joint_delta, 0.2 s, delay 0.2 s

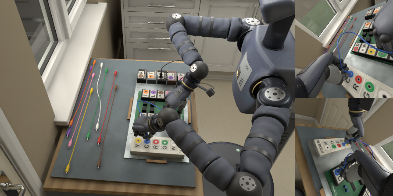R joints 91 9 -95 121 51 -78 83, 381 109 85, 0 0 -100, 83 56 0, 0, tips 15 36 124, 25 53 126, 6 47 124, -10 41 59, -22 41 53. L joints 77 68 -79 120 74 -56 19, 496 221 85, 0 0 -100, -82 58 0, 0, tips 15 -35 124, 24 -53 126, 6 -48 124, -10 -41 59, -21 -41 54. Torso joints 633. Base. Camera 445 889 977, 5 -70 -71, -100 -8 1

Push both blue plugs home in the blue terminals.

R494499492501492499502500t501507498i498495498m500499499r500501501l500499501 L491505497500495509497499t500494498i498505498m500501500r500500500l500500500 B500500500
